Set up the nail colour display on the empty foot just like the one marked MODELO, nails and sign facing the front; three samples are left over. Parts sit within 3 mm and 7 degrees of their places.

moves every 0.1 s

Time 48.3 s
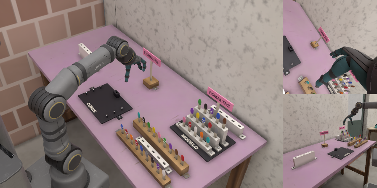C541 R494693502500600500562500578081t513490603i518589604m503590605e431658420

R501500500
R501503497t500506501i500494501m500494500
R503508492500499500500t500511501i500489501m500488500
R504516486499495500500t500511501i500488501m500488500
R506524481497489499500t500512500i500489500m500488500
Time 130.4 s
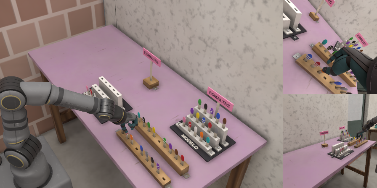C541 R490738467500600501581500558008t513525605i513554606m505537562e401658432

hold
hold
hold
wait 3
R500501501
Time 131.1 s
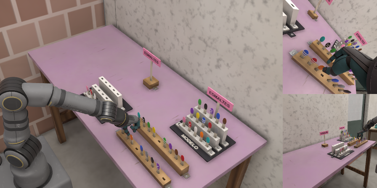C541 R491738465500600500581500558008t513525605i513554606m505537562e402658431

hold
hold
hold
hold
R500507500
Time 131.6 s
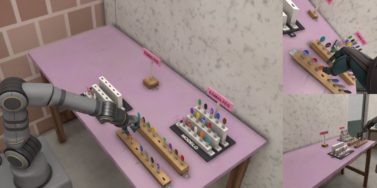C541 R491739465500600500581500558008t513525605i513554606m505537562e402658431

R500515500500499500500t499503500i500496500
R500521500t500506500i501494500
R501522500i501493500
R501516500499499501500t500506500i501493500
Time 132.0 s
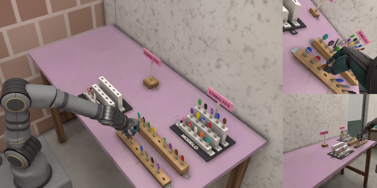C541 R491744465500600500581500559001t513529605i513549606m505537562e405659430

R501509501t500505500i501493500
Rt500505500
R500500500500500500500t500504498i501495498
R500493500t501508497i501492497m500500497
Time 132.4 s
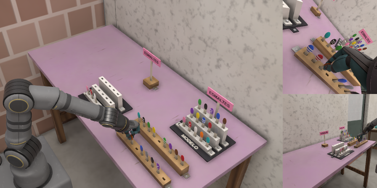C541 R491746465500600500580501560000t513531605i514546606m505537562e407659430

R501485501
R501476511t501509497i501491497
R500473523m500500497
R495475540
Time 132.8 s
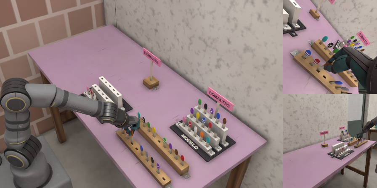C541 R491740468500600500580500559000t513532605i514545606m505537559e404658431

R490478553501501499500
R483482561t501508497m500500497
R476485564502502498500
R470487562502502498500
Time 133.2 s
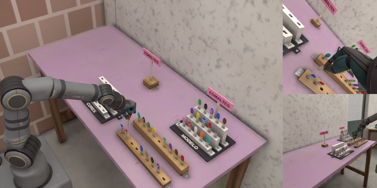C541 R487734486501600500581499559000t513532604i514545606m506537556e403658433

R465489560502503498500
R460490557502503498500
R456492553502503498500
R451495549502503498500
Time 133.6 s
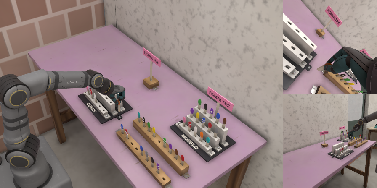C541 R474730505503600502583496556000t513532604i514545606m506537555e400658435

R447499544
R446509537
R449517529501501500500
R462523518
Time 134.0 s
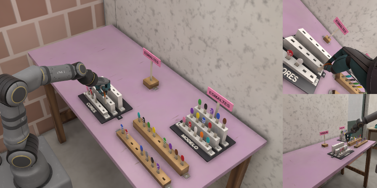C541 R457732518505600503584494555000t513532604i514545606m506537555e398658436

R477523510
R491516504
hold
R500503500
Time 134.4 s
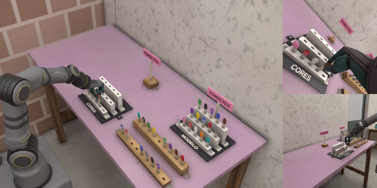C541 R451738520505600503584494554000t513532604i514545606m506537555e400658437

hold
hold
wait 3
R502499499
hold
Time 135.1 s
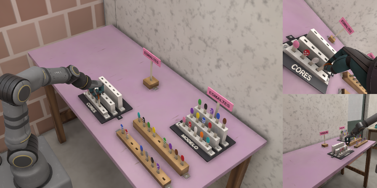C541 R451738520505600503584494554000t513532604i514545606m506537555e400659437

hold
R501500499
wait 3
R500500500500500499500
R500500500500500498500
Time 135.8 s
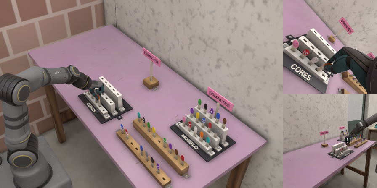C541 R451738520505600503584494554000t513532604i514545606m506537555e400658437

R499502500
R500504500
R500506500
R501507500
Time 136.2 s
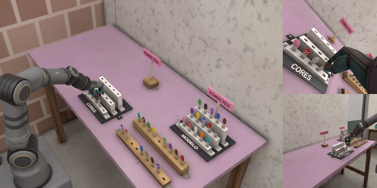C541 R451739520506600503584493554000t513532604i514545606m506537555e401659438

R501507500
R501507499
R501507499
R501507499
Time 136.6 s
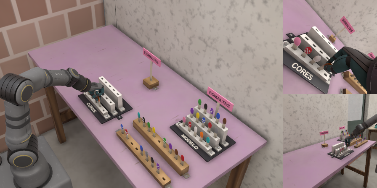C541 R451742520506600503584493554000t513532604i514545606m506537555e402659438

R501507500
R500505500
R500503500
hold
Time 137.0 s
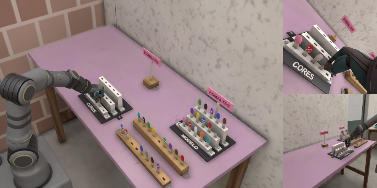C541 R451744520506600503584493554000t513532604i514545606m506537555e404659439

hold
hold
R501499499t501504499i501496499
Rt500499500i500499500
Ri500501500
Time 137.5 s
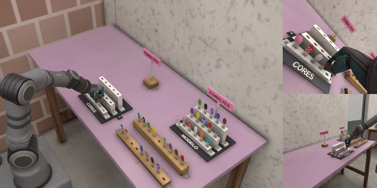C541 R451744520506600503584493554000t513531605i514546606m506537555e403659439

Rt500498500i500501500
R501499500t500498500i500502500
R501498500t500498500i499504500
R501491500t500494500i498514500m500500503
